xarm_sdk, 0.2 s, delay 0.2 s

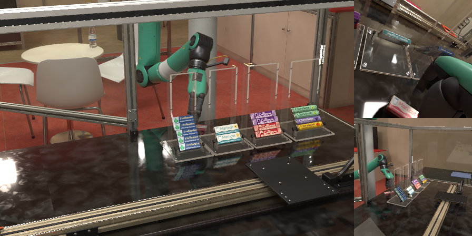R 47 364 947, 7 -5 -100, 51 86 0, 31, tips 22 22 153, 22 93 154, 8 54 93. Camera 661 1858 1582, -32 -87 -37, -94 34 -1
arm.set_servo_cartesian([46.7, 363.6, 947.0, -179.9, 4.9, 149.6])
arm.set_gripper_position(222)
arm.move_thumb(21.5, 22.4, 152.8)
arm.move_index(21.5, 93.3, 154.2)
arm.move_middle(8.5, 54.3, 93.2)

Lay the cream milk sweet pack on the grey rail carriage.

arm.set_servo_cartesian([47.0, 363.9, 938.0, -179.9, 5.0, 149.1])
arm.set_gripper_position(224)
arm.move_thumb(21.6, 22.0, 152.8)
arm.move_index(21.2, 93.6, 154.2)
arm.move_middle(8.4, 54.3, 93.4)
